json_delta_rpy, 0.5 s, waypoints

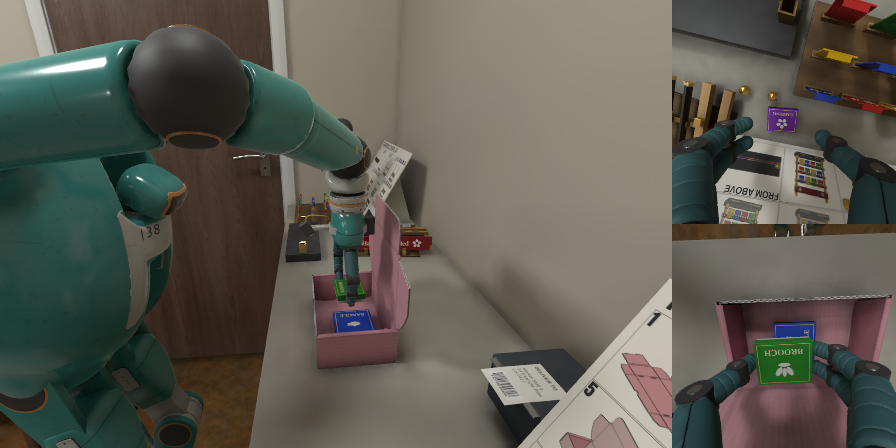R 494 -92 107, -1 0 -100, -2 100 0, 55, tips 0 -36 145, 12 36 147, -12 36 146. L 548 526 105, -1 1 -100, -16 99 1, 68, tips 0 43 146, 12 -42 147, -12 -42 146. Base. Camera 430 -646 425, 8 94 -33, 100 -9 -2

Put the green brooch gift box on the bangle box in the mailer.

{"right": {"position": {"x": 8.3, "y": 23.9, "z": -71.9}, "rotation": {"roll": 0.3, "pitch": -0.3, "yaw": -0.5}, "grip": 0.32, "thumb": {"thumb_x": 0.0, "thumb_y": 11.1, "thumb_z": -2.0}, "index": {"index_x": 0.0, "index_y": -9.5, "index_z": -1.1}, "middle": {"middle_x": 0.0, "middle_y": -9.4, "middle_z": -1.1}}, "left": {"position": {"x": 0.2, "y": 0.0, "z": -0.3}, "thumb": {"thumb_x": 0.0, "thumb_y": 0.1, "thumb_z": 0.0}, "index": {"index_x": 0.0, "index_y": -0.7, "index_z": 0.0}, "middle": {"middle_x": 0.0, "middle_y": 0.2, "middle_z": 0.3}}, "base": {"forward": 0.1, "left": -0.1, "turn_left": 0.0}}
